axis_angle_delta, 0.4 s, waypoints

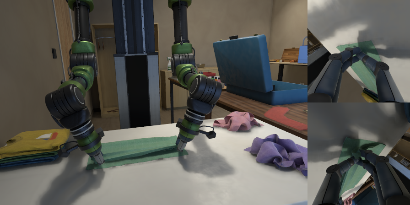R 458 -126 830, -62 -3 -79, -64 -57 52, 0, tips 0 -5 143, 12 4 146, -12 -2 144. L 406 163 828, -59 -15 -79, 76 -42 -49, 0, tips 0 4 145, 12 -4 147, -12 -4 146. Base. Camera 1055 51 1149, -97 3 -24, 4 100 -4

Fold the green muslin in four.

right position: 0.0 -0.1 0.0; rotation: -0.56 -0.66 0.50 0.1; gripper: 2.0; thumb: 0.0 -1.5 0.3; index: 0.0 1.5 0.1; middle: 0.0 1.9 0.3
left position: 0.1 0.0 0.1; rotation: 0.59 0.58 -0.56 0.1; gripper: 2.0; thumb: 0.0 1.6 0.0; index: 0.0 -1.5 0.0; middle: 0.0 -1.5 0.1
base: 0.0 0.0 0.0
